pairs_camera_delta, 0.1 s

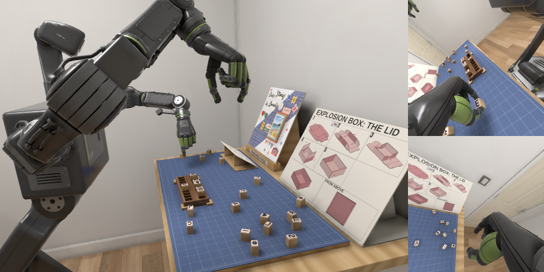R 55 -86 622, 6 97 26, 96 1 -28, 21, tips 15 22 124, 16 72 125, 6 44 74, -10 40 66, -22 39 60. L -87 68 1210, 6 97 25, -16 -24 96, 7, tips 15 -31 124, 16 -63 125, 6 -44 69, -10 -40 61, -21 -40 55. Base. Camera 456, -7 -96 -26

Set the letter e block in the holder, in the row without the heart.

R: position x=+1 y=+1 z=-1 rotation rx=+0.1 ry=+0.0 rz=+0.0 grip=-1 thumb thumb_x=+0 thumb_y=+0 thumb_z=+0 index index_x=+0 index_y=+0 index_z=+0 middle middle_x=+0 middle_y=+0 middle_z=+0 ring ring_x=+0 ring_y=+0 ring_z=+0 little little_x=+0 little_y=+0 little_z=+0 | L: position x=+4 y=+15 z=-60 rotation rx=+1.6 ry=+23.6 rz=+6.3 grip=-7 thumb thumb_x=+1 thumb_y=-14 thumb_z=-4 index index_x=+2 index_y=+14 index_z=-4 middle middle_x=+0 middle_y=+0 middle_z=-3 ring ring_x=+0 ring_y=+0 ring_z=-3 little little_x=+0 little_y=+0 little_z=-2 | base forward=+0 left=+0 turn_left=+0.0
